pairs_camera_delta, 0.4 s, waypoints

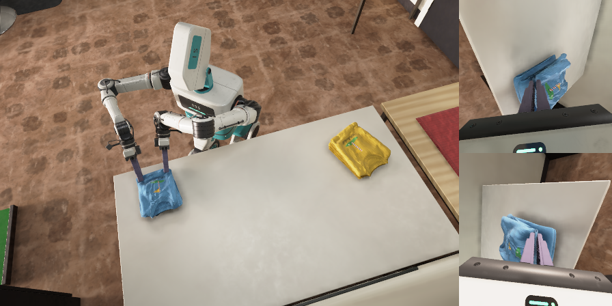R -434 123 1428, 22 92 33, -21 -28 94, 7. L -312 80 1443, 1 96 29, 22 28 -93, 6. Base. Camera 1344, -7 -49 -87

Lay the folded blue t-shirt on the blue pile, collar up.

R: position x=-1 y=-1 z=+5 rotation rx=+0.4 ry=+0.0 rz=+0.0 grip=-2 | L: position x=-1 y=-1 z=+5 rotation rx=+0.5 ry=-0.4 rz=+0.2 grip=-1 | base forward=+0 left=+0 turn_left=+0.0
